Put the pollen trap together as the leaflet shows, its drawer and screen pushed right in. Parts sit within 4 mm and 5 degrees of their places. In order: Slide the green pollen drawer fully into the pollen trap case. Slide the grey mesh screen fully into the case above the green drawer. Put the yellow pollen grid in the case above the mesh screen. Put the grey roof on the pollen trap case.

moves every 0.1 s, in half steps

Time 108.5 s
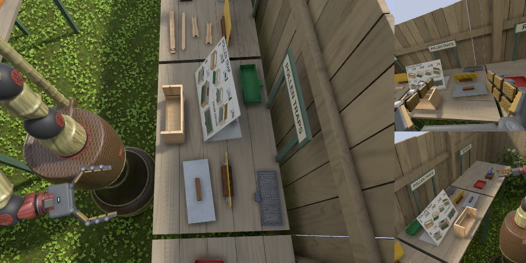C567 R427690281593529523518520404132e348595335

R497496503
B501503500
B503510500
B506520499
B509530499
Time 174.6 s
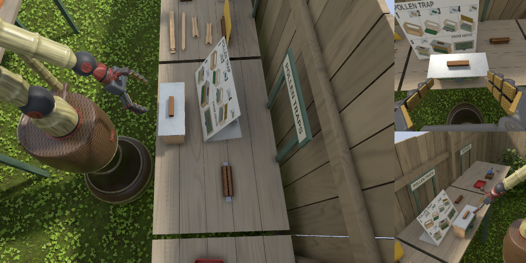C567 R438718383558582502503500400132e321591368

hold
hold
hold
hold
hold
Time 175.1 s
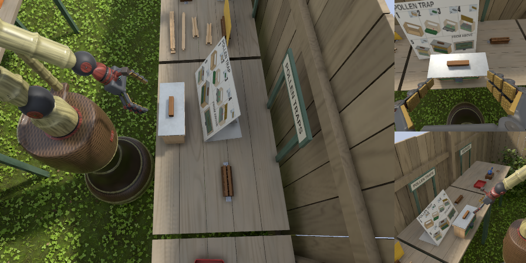C567 R438718383558582502503500400132e321591368

hold
hold
hold
hold
hold
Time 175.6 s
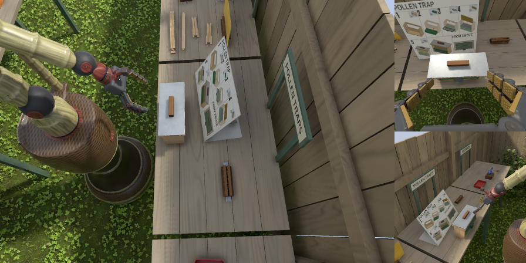C567 R438718383558582502503500400132e321591368

done
